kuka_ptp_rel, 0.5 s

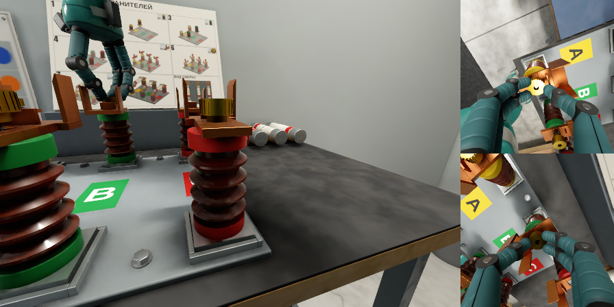R joints 122 30 -69 58 -87 101 -85, 596 -5 152, 0 -1 -100, 76 -65 0, 17, tips 0 -18 145, 12 15 146, -12 16 146. L joints 134 81 -88 130 -66 84 43, 376 179 152, 0 0 -100, 84 -55 0, 18, tips 0 18 145, 12 -17 146, -12 -16 146. Torso joints 392. Base. Camera 179 -43 142, 85 -44 -29, -46 -89 0

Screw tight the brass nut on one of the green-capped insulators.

R: PTP_REL {A1 0.33, A2 0.02, A3 -0.63, A4 -0.54, A5 0.56, A6 -0.69, A7 50.13}
R: GRIP(11.9)
R: SET_thumb({thumb_x 0.0, thumb_y -5.9, thumb_z 2.2})
R: SET_index({index_x 0.0, index_y 3.2, index_z 0.8})
R: SET_middle({middle_x 0.0, middle_y 6.1, middle_z 2.7})
L: PTP_REL {A1 -3.75, A2 -0.43, A3 4.90, A4 -0.36, A5 -0.14, A6 2.21, A7 -50.20}
L: GRIP(2.7)
L: SET_thumb({thumb_x 0.0, thumb_y 3.2, thumb_z 1.2})
L: SET_index({index_x 0.0, index_y -1.3, index_z 0.7})
L: SET_middle({middle_x 0.0, middle_y -2.4, middle_z 1.1})
